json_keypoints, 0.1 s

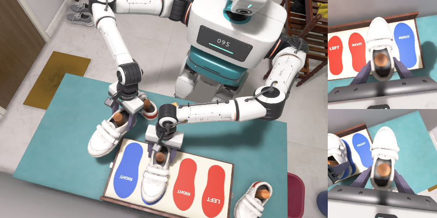R 546 -222 178, 29 -8 -95, -27 -96 0, 76. L 587 -24 113, 30 8 -95, 25 -97 -1, 76. Base. Camera 743 40 961, -38 -16 -91, -47 88 3
{"right": {"points": [510.6, -212.3, 292.8, 558.8, -175.8, 178.5, 532.8, -268.2, 178.4]}, "left": {"points": [551.1, -33.9, 227.0, 598.6, -70.7, 112.6, 574.4, 22.6, 113.1]}, "base": [0.0, 0.0, 0.000]}

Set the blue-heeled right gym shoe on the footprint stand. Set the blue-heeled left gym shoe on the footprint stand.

{"right": {"points": [509.6, -211.8, 293.6, 557.1, -180.5, 179.5, 533.9, -263.2, 179.5]}, "left": {"points": [552.7, -33.0, 225.8, 599.5, -65.0, 111.5, 577.9, 18.7, 112.0]}}
